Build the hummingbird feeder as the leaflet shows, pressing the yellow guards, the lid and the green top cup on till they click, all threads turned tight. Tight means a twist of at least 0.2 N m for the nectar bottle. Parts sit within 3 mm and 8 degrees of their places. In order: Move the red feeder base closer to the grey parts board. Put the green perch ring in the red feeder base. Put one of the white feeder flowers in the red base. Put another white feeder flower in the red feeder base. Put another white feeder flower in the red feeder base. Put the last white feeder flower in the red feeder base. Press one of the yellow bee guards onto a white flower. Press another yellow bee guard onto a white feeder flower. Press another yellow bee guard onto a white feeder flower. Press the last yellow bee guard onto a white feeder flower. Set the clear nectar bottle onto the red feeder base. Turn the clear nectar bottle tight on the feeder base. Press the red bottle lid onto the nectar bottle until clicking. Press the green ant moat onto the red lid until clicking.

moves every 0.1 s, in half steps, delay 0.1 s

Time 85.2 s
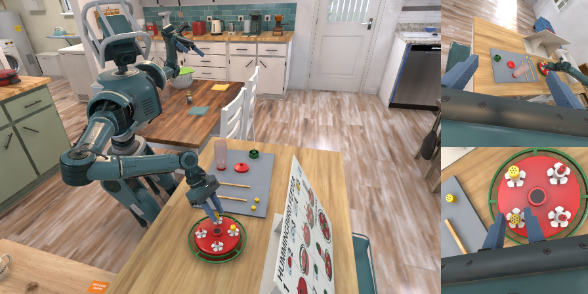C532 R488661405541586471443499418030e396598395 L466569583565539435445466424110e418608662

R545472524500494503500
R574492539500492503503
R586510546500490503500
R586520546500488503500
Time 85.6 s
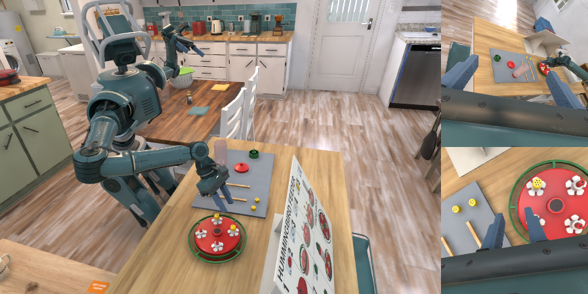C532 R501658412541587474448499415033e410598397 L466569583565539435445466424110e418608662

R586522546502488501500
R583522546502490501500e583504533
R571518539502492501500e575500534
R552514527502494501500
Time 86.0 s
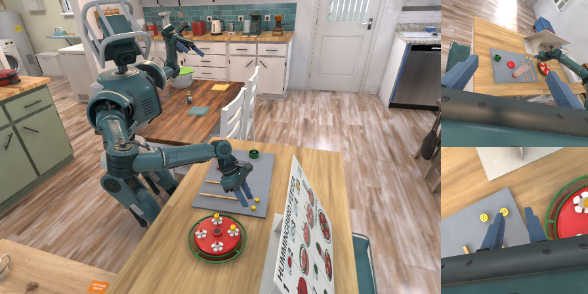C532 R518663422541588478454499411033e428599404 L466569583566539435445466424110e418608662

R526506512500496500500
hold
hold
hold
